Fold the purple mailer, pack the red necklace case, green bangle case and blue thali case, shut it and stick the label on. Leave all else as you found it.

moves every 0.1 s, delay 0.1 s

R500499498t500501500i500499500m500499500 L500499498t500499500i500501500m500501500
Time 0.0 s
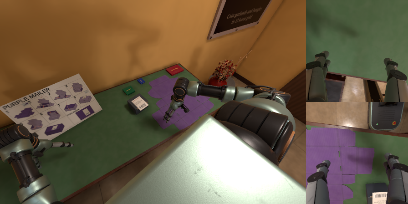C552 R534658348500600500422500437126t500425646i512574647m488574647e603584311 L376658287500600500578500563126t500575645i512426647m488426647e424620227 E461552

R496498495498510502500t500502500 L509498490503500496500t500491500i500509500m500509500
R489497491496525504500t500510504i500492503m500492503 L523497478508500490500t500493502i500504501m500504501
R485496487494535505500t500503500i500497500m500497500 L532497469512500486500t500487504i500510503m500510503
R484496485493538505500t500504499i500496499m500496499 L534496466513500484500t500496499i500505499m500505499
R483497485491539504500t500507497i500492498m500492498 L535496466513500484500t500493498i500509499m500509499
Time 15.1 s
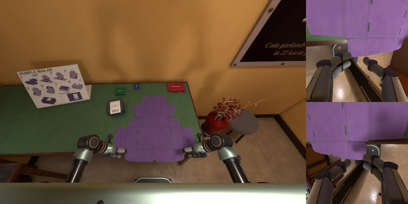C553 R550686292453588501588547500028t500477645i512522647m488522646e583625213 L454686291547588500588453500028t500523646i512478647m488477647e420626213 E500553

R500501501
hold
hold
hold
R500500499
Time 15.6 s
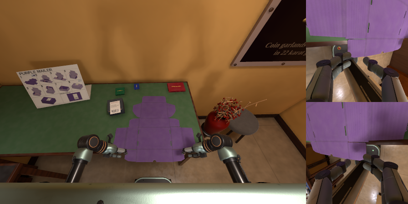C553 R550686292453588500588547500028t500477645i512522647m488522646e583625213 L454686291547588500588453500028t500523646i512478647m488477647e420626212 E500553

hold
hold
hold
R499511499500500499500 L501511499500500501500
R498523499500500498500 L502523499500500502500
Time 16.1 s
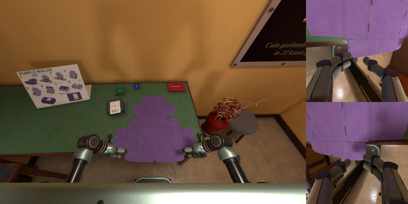C553 R550688291454589500589546500028t500477645i512522647m488522646e582625213 L454688291547589500589453500028t500523646i512478647m488477647e421626212 E500553

R498525499500500498500 L502525499500500502500
R498522499500500498500 L502522499500500502500
R498516499 L502516500501500502500
R498510499 L502510500
R498507499 L502507499
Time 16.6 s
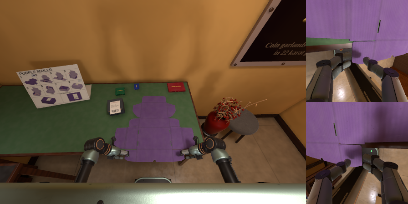C553 R549699291456590500590544499028t500477645i512522647m488522646e576627214 L455698291544590500590456500028t500523646i512478647m488477647e427628213 E500553

R498506499 L502506499500500500500
R499503500
R500501500 L500501500
hold
hold
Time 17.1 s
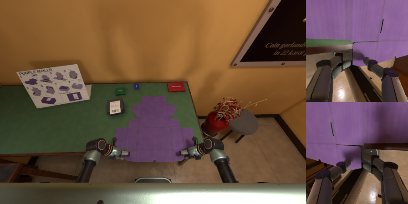C553 R549700291456590500590544500028t500477645i512522647m488522646e575627215 L455700291544590500590456500028t500523646i512478647m488477647e428628214 E500553

L500499499
hold
hold
R500498500
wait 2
R500500499
hold
R497499499 L502499499
R492499499 L507499499
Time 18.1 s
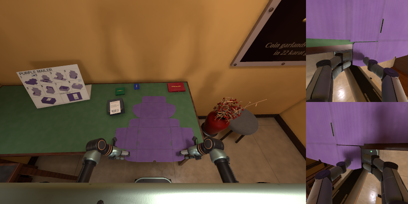C553 R548700291456590500590544500028t500477645i512522647m488522646e575628214 L456700291544590500590456500028t500523646i512478647m488477647e428628214 E500553

R492495499500500502500 L508495499500500497500
R497486499500500507500i500499500m500499500 L504486500500500493500
R498481499500500511500 L502481500500500490500m500503499
R498481499500500511500i500495499m500495499 L502481499500500489500i500505499m500505499
R495481499500500510500i500494499m500494499 L505481499500500489500m500505498
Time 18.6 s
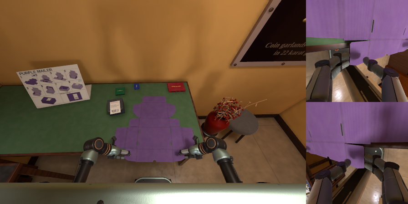C553 R547695291447585500585553500032t500477645i512526647m488525647e578627214 L457695291552585500585448500031t500523646i512475647m488475647e425627213 E500553

R492480499500500510500i500494499 L508480499500500489500i500505499m500505499
R488480500500500510500 L511480499500500490500i500504499m500504499
R486480500500500509500m500499500 L513480499500500492500m500501500
R482482499500500506500m500501500 L518482499500500494500m500499501
R477484499 L523484499
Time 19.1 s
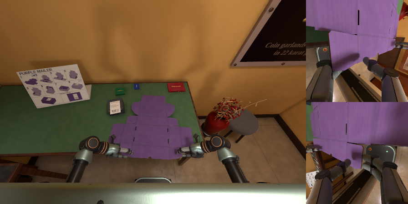C553 R539683291434575500575566499026t500477645i512520646m488520646e582625213 L464683291566575500575434500027t500523646i512480646m488479646e421626212 E500553

R474489499i500501500 L527488499i500501500
R471493499m500501500 L530493500
R470499499 L530500500i500501500
R470507500i500499500 L529508500
R474514500 L525514500
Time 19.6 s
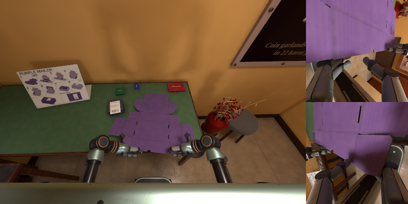C553 R524682291433575500575567499028t500477645i512522647m488522646e564629213 L480682291567574500574433500027t500523646i512480646m488478647e440628212 E500553

R477518500 L522518499i500499501
R483520499 L517520499
R488522499 L512522499i500499500
R499510499501500500500 L501510500
R514486500 L485486500
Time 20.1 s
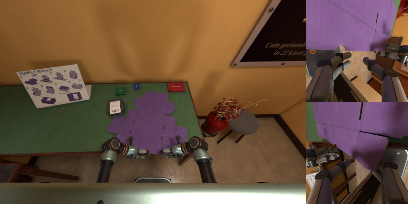C553 R516691291433574500574567499028t500477645i512522647m488522646e555629214 L488692291567574500574433500028t500523646i512479647m488478647e449628214 E500553

R528476499 L472475499
R535482498 L465482498
R532493498504503500500 L469494498504497500500
R518503498512509499500 L482503498512491501500
R509507496517514497500t500501500i500499500 L490507496517487503500
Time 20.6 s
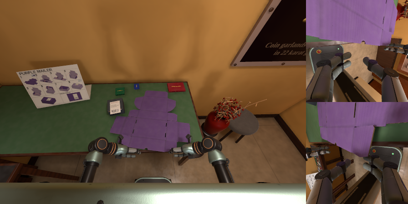C553 R531685291434575510575566501028t500477645i512522647m488522646e572626207 L473685291566575510575434499028t500523646i512478646m488478647e432626207 E500553

R507507494519515497500 L492507495519485503500
R507507494520515497500 L493508495520484503500
R507509496520515497500 L494508497520484503500
R507509498520516497500m500499500 L494509498520484503500t500499500
R506509498519516497500 L494509499519485503500
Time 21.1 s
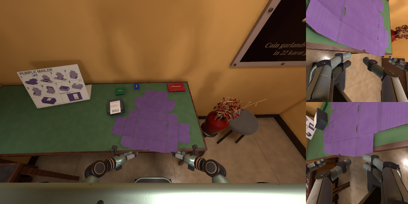C553 R535689291445568549578562502027t500478645i512522647m488522646e570619192 L469689291555568549578438498028t500523646i512478646m488478647e434619192 E500553

R505509497517514497500 L494509498517486503500
R505508497514512497500 L495507498514488503500
R504506499512510498500 L496506498512490502500
R503505499510508498500t500504500i500495500m500497500 L496506499510492502500t500496500i500504500m500505500
R502503499506505499500t500505500m500496500 L497504500506495502500t500495500i500505500m500506500
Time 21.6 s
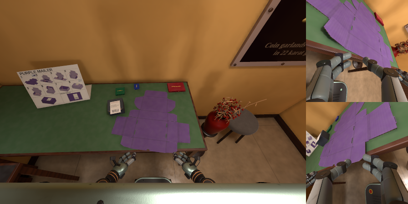C553 R538693291462553576581558500026t500478645i512522647m488521646e561614183 L466693291539553576581442499027t500522646i512479646m488478647e443613184 E500553

R501501500t500505500i500495500m500496500 Lt500495500m500506499
Rt500505500i500494500m500496500 Lt500495500i500505500m500506499
Rt500505500i500495500m500496500 Lt500495500i500505500m500506500
Rt500505500i500494500m500496500 Lt500495500i500505500
Rt500505500i500494500m500496500 L500500500t500495500i500505500m500505500
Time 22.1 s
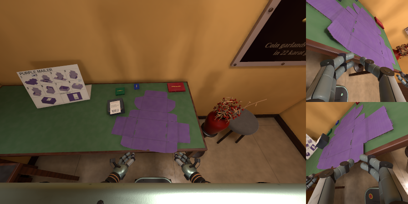C553 R539693290465550579582558500011t500486645i512513647m488515646e559614183 L465693291536550579582443499011t500514646i512486647m488487647e444613183 E500553

Rt500505500i500494500m500496500 Lt500495500i500505500m500506500
Rt500505500i500494500m500496500 Lt500495500i500505500m500506500
Rt500505500i500495499m500496500 Lt500495500i500505500m500505500
Rt500504500m500496500 Lt500496500i500505500
Ri500498500m500496500 Lt500496498i500503499m500504498
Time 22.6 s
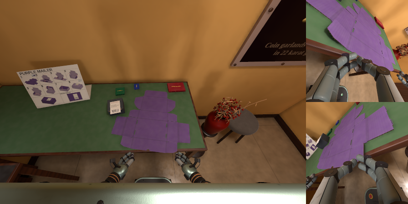C553 R538693290465550579582558500000t500493645i512505646m488509646e559614183 L465693290536550579582443499000t500506646i512493647m488495647e444613183 E500553

Rm500496500 Lt500487493i500510495m500511495
Rt500503498i500497499m500498499 Lt500478486i500517491m500519490
Rt500513493i500490495m500492496 Lt500476485i500519490m500520489
Rt500523486i500482490m500484491 Lt500483491i500513494m500514493
Rt500524485i500480489m500482491 Lt500491495i500507497m500508496
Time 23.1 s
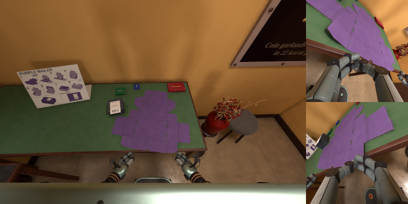C553 R538693290465550579582558500000t500497644i512503646m488505645e559614183 L465693291536550579582443499000t500501643i512498645m488499645e444613184 E500553

R500500501t500516491i500486493m500488495 Lt500497498i500502499m500503498
Rt500509495i500491496m500494497 L500500501t500502501i500497501m500499501
R500500501t500502499i500497499m500499500 Lt500502500m500499500
Rt500498501i500501500m500503501
Rt500498500
hold
R501499503498500499500t500499500i500501500m500501500 L499498503499500500500t500501500
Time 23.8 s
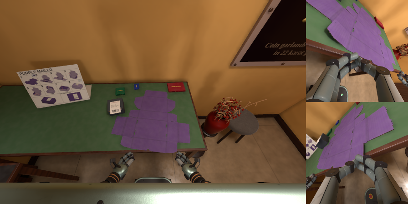C553 R539693291465550579582558500000t500497644i512504646m488506646e559614183 L465693291536550579582443499000t500504644i512495646m488496646e444613184 E500553

R504499509495499497500t500495501i500504501m500503501 L495496508497501502500t500504501i500497501m500496501
R507498514493498496500t500491501i500508501m500506501 L493495513495502503500t500507501i500495501m500493501
R509498515492498496500t500490501i500508501m500506501 L492494514495502504500t500507501i500494501m500492501
R509498514492499496500 L491494514495502504500t500505501i500496500
R509498514491499496500t500497500i500502500 L491495513495502503500m500498500
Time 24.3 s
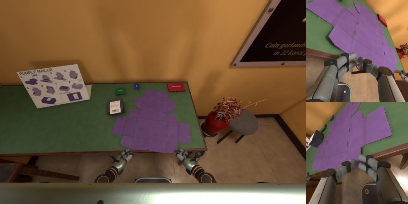C553 R542693296466561571585552496008t500487645i512512647m488512647e562616187 L462691296535558573585447501005t500512645i512490647m488489647e441615186 E500553

R509499514491498496500t500498501i500502500m500502500 L491495513495502504500t500502501i500498500m500498500
R512498522487497494500t500497501i500503500m500503500 L488493520492504506500t500502500i500498500m500498500
R519498533480495490500 L481490531487506508500t500501500m500499500
R526497543475494488500t500495500i500505500m500505500 L474490540484507510500t500503500i500497500m500497500
R528497546473494488500 L472492543482508511500i500497500
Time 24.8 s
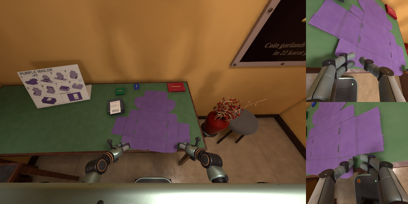C553 R549692308471580552591540490014t500484646i512515647m488515647e567623199 L455688308534572561590457501009t500514645i512488647m488487647e434620195 E500553

R528496546472494489500t500496500i500504500m500505500 L472494543482508511500t500504500i500495500m500495500
R525497542473494490500t500496500i500505500m500505500 L474497539483508510500t500503500
R523496538475493491500 L475498537484509509500i500498500m500498500
R515496524483495495500 L474502538483509509500t500503500i500497500m500497500
L473505541482510509500
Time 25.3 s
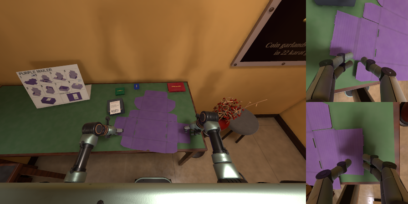C553 R564691329484599505598517487026t500478646i512521647m488521647e571630242 L440687328525592530597474498018t500518645i512483647m488483647e424629227 E500553

R500498499 L476506538483510507500t500505500i500495500m500495500
L479506533485508506500
L482507528487507505500
R500500499 L488505518492505504500t500501500i500499500
L496501506497502502500
